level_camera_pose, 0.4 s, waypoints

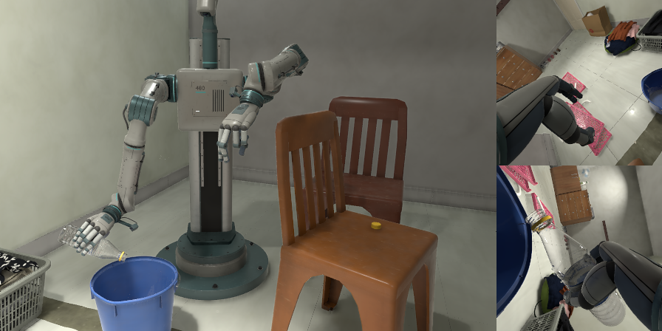R -507 590 1135, -57 66 -49, 25 -42 -87, 38, tips 17 12 123, 21 71 124, 3 59 125, -12 65 119, -27 69 108. L -36 239 1011, 1 100 3, 57 -3 82, 62, tips 15 -9 122, 24 -86 123, 6 -86 123, -8 -31 78, -18 -33 70. Camera 960, 0 26 97, 100 -2 0
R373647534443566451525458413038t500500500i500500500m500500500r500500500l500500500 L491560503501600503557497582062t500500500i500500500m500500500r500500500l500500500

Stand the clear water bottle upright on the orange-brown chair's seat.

R384639530466580451511452413023t499509498i499483497m501491496r500499499 Li500501500l500500499
